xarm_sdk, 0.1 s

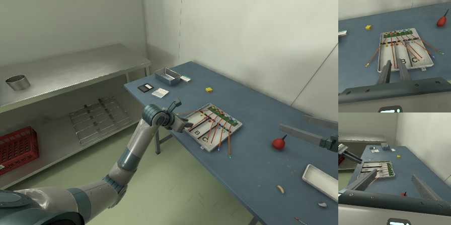R 628 -322 215, 69 60 -40, 64 -77 -5, 128. L 640 81 75, 62 -43 -66, -56 -83 0, 26. Camera 133 23 609, 70 22 -68, 30 -95 0
right.set_servo_cartesian([627.6, -322.5, 215.4, -173.5, -66.3, 33.7])
right.set_gripper_position(850)
left.set_servo_cartesian([639.8, 80.7, 74.7, -180.0, -49.0, -34.4])
left.set_gripper_position(171)

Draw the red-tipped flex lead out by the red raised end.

right.set_servo_cartesian([628.0, -322.3, 215.2, -173.6, -66.3, 33.9])
left.set_servo_cartesian([660.5, 90.0, 44.9, -180.1, -42.2, -34.2])
